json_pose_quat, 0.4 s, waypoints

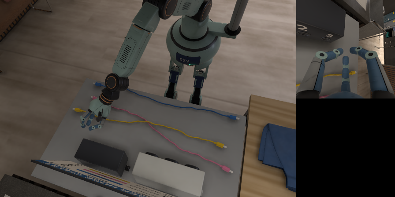R 678 -329 982, 60 -45 -66, -35 -89 29, 19, tips 0 -16 147, 18 10 147, -14 8 147. Base. Camera 966 104 1864, -48 -21 -85, -30 95 -7
{"arm": {"position": [0.678, -0.329, 0.982], "rotation": [0.206, 0.904, -0.115, 0.357], "gripper": 0.019, "thumb": [0.000, -0.016, 0.147], "index": [0.018, 0.010, 0.147], "middle": [-0.014, 0.008, 0.147]}, "base": [0.000, 0.000, 0.000]}

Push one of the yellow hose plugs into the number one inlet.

{"arm": {"position": [0.631, -0.385, 0.935], "rotation": [0.326, 0.842, -0.316, 0.292], "middle": [-0.013, 0.008, 0.147]}}
